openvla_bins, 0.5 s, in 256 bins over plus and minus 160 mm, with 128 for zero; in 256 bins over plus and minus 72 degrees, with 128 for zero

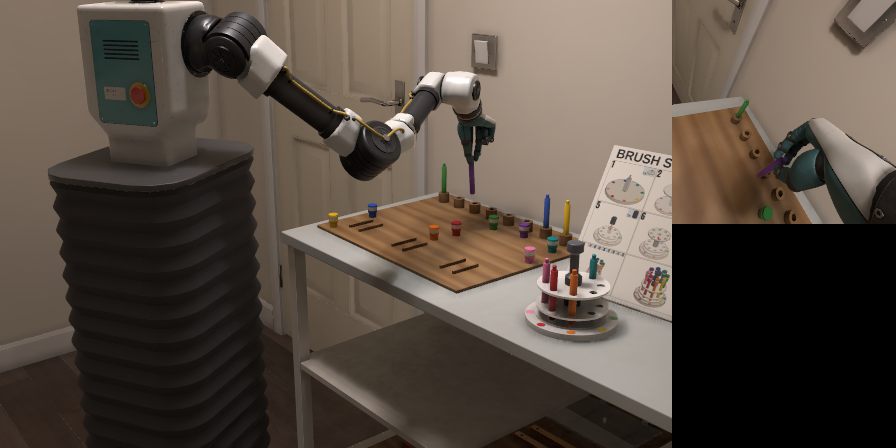R 323 -161 2066, 8 91 40, 43 -39 81, 4, tips 14 36 124, 24 56 125, 6 55 124, -10 42 56, -22 42 51. Base. Camera 691, -3 -95 -32

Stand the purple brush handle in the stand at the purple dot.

129 129 127 128 128 128 0 128 128 128 128 128 128 128 128 128 128 128 128 128 128 128 85 86 116
